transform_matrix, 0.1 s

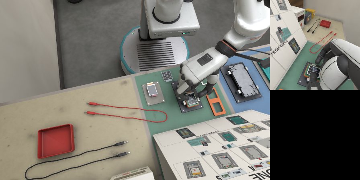R 644 -30 43, 41 3 -91, 12 -99 2, 20, tips 23 37 155, 24 96 157, 9 62 105, -14 57 94, -30 55 85. Camera 797 -280 605, -35 5 -94, 11 99 1
matrix: 0.905 0.125 0.406 0.644 0.123 -0.992 0.030 -0.030 0.407 0.023 -0.913 0.043; gripper: 0.020; thumb: 0.023 0.037 0.155; index: 0.024 0.096 0.157; middle: 0.009 0.062 0.105; ring: -0.014 0.057 0.094; little: -0.030 0.055 0.085

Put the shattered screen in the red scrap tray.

matrix: 0.905 0.124 0.406 0.645 0.123 -0.992 0.030 -0.029 0.407 0.023 -0.913 0.034; index: 0.024 0.095 0.157; ring: -0.014 0.057 0.093; little: -0.030 0.056 0.084
